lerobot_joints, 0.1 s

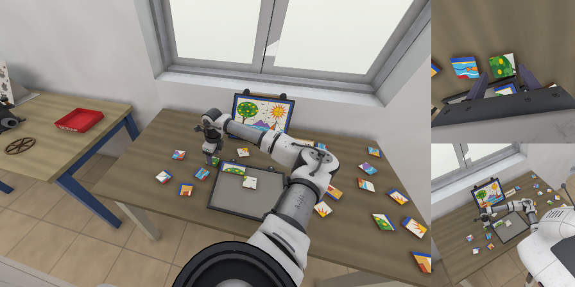R joints 32 85 -94 100 -96 87 -13, 728 160 42, 0 0 -100, 99 -15 0, 66. Torso joints 642. Base. Camera 248 21 636, 68 18 -71, 26 -97 0
{"j1.pos": 32.0, "j2.pos": 84.6, "j3.pos": -93.8, "j4.pos": 100.1, "j5.pos": -96.3, "j6.pos": 87.3, "j7.pos": -12.8, "grip.pos": 60, "t1.pos": 641.9, "forward.pos": 0.0, "left.pos": 0.0, "turn_left.pos": 0.0}

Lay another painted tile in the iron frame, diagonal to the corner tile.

{"j1.pos": 31.7, "j2.pos": 83.8, "j3.pos": -93.3, "j4.pos": 99.8, "j5.pos": -97.0, "j6.pos": 87.8, "j7.pos": -12.8, "grip.pos": 60, "t1.pos": 639.6, "forward.pos": -0.2, "left.pos": -0.2, "turn_left.pos": 0.0}
